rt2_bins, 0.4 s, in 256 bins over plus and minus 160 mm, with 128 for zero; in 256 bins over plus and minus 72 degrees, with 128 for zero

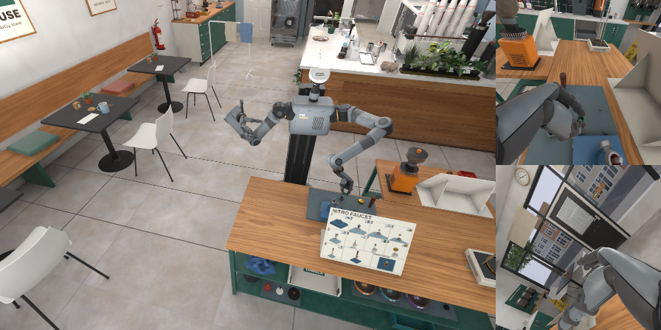R 418 -365 515, 42 91 1, 90 -42 -10, 96, tips 17 -13 122, 29 106 123, 6 107 125, -18 107 121. L 543 218 151, 62 -9 -78, 10 -98 19, 0, tips 16 -36 123, 25 -60 125, 6 -44 67, -13 -42 60. Base. Camera 1649 -282 1315, -74 -8 -67, -11 99 0

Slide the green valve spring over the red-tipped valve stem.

0 128 128 128 128 128 128 0 128 128 128 128 128 128 128 128 128 128 128 128 141 91 145 128 128 108 255 128 128 128 128 129 128 128 128 128 128 128 128 128 128 128
